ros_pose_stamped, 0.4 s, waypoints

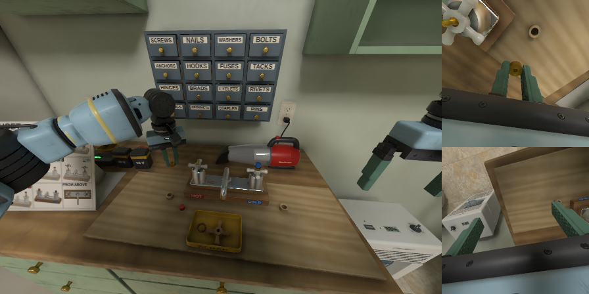R 425 -302 244, -1 0 -100, 0 100 0, 110. L 575 235 132, 0 1 -100, -51 86 1, 20. Base. Head 7 32. Camera 188 11 456, 84 11 -54, 12 -99 0
right_pose: {position: {x: 0.4247, y: -0.3016, z: 0.2441}, orientation: {x: 0.002, y: -1.000, z: 0.000, w: 0.004}}
right_gripper: {position: 0.1100}
left_pose: {position: {x: 0.5752, y: 0.2346, z: 0.1316}, orientation: {x: -0.262, y: 0.965, z: 0.005, w: 0.002}}
left_gripper: {position: 0.0195}
base: {forward: 0.0000, left: 0.0000, turn_left: 0.000}
head: {pan: 0.125, tilt: 0.567}

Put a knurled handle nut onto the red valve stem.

right_pose: {position: {x: 0.4246, y: -0.3016, z: 0.2443}, orientation: {x: 0.002, y: -1.000, z: 0.000, w: 0.003}}
left_pose: {position: {x: 0.5764, y: 0.1820, z: 0.1793}, orientation: {x: -0.427, y: 0.904, z: 0.005, w: 0.005}}
left_gripper: {position: 0.0002}
base: {forward: 0.0000, left: -0.0002, turn_left: 0.000}
